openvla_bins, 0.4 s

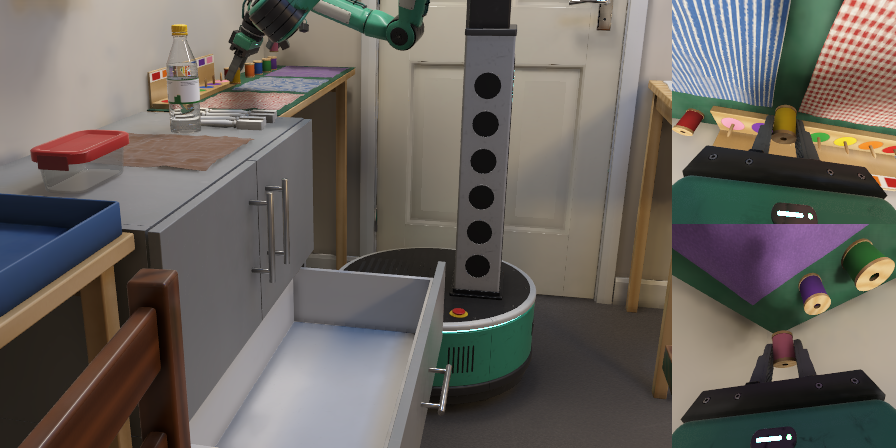R -211 -606 2586, -45 64 62, -64 25 -73, 29. L -282 -406 2089, -45 81 38, -21 31 -93, 30. Base. Camera 1127, 0 -95 -32

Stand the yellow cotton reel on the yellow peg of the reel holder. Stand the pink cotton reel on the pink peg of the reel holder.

116 130 73 130 108 121 56 124 106 116 128 128 128 58 128 128 128
